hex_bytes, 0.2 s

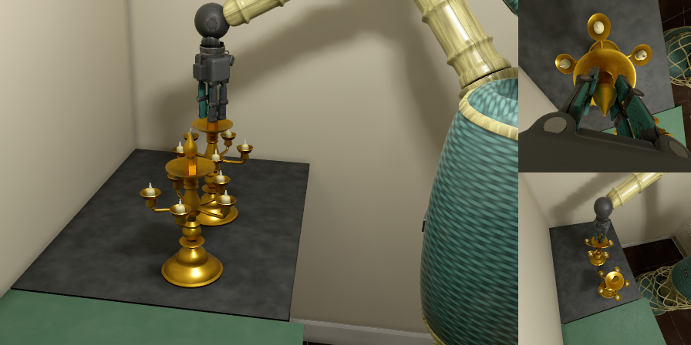R -105 470 1395, 0 100 0, 65 0 -76, 28. Camera 772, 1 42 91, 100 -3 0

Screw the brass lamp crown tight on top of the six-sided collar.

801800800800800800D49
